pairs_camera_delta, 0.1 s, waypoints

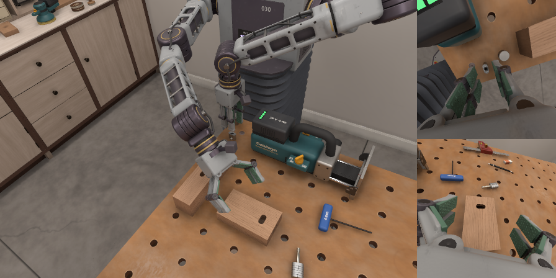R 87 147 753, 58 82 1, -74 53 -42, 112. L 78 -61 971, 10 70 71, -61 60 -51, 34. Camera 741, -9 -70 -71

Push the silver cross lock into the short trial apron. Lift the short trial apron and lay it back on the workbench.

R: position x=+1 y=+13 z=+14 rotation rx=-0.3 ry=+0.0 rz=+0.2 | L: position x=+2 y=+12 z=+14
